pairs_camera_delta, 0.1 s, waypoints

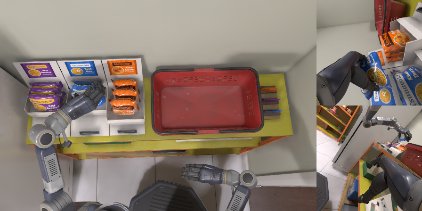R 163 319 1296, -50 16 85, -86 -24 -45, 96, tips 15 -18 120, 21 112 121, 4 112 122, -13 112 119, -28 110 98. L -249 -55 1067, 7 -72 69, -96 13 23, 82, tips 15 5 125, 21 -96 127, 4 -88 125, -13 -90 122, -28 -91 109. Base. Camera 2061, 0 -26 -96

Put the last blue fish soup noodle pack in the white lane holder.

R: position x=+0 y=+1 z=+0 thumb thumb_x=+0 thumb_y=-1 thumb_z=+1 index index_x=+0 index_y=+0 index_z=+1 middle middle_x=+0 middle_y=+0 middle_z=+0 ring ring_x=+0 ring_y=+0 ring_z=+0 little little_x=+0 little_y=+0 little_z=+0 | L: position x=-25 y=+5 z=+19 rotation rx=+12.6 ry=-11.9 rz=+2.3 grip=-1 thumb thumb_x=+0 thumb_y=+0 thumb_z=+0 index index_x=+0 index_y=-3 index_z=-2 middle middle_x=+0 middle_y=+0 middle_z=+0 ring ring_x=+0 ring_y=+1 ring_z=+0 little little_x=+0 little_y=-1 little_z=+0
